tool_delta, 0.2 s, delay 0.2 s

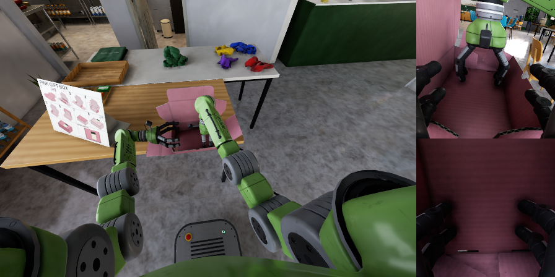R -11 654 481, 0 100 0, -15 0 99, 77, tips 18 -47 146, 18 46 147, -18 47 147, -18 -47 147. L -162 570 453, 99 7 15, 16 -12 -98, 106, tips 19 61 147, 18 -61 147, -18 -60 147, -18 61 147. Base. Camera 1472, 0 80 59, 100 0 0

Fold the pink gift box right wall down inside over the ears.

R500501491500500500503t500499500i500502500m500501500r500499500 L493498500499500503472t500490500i500519500m500519500r500481500
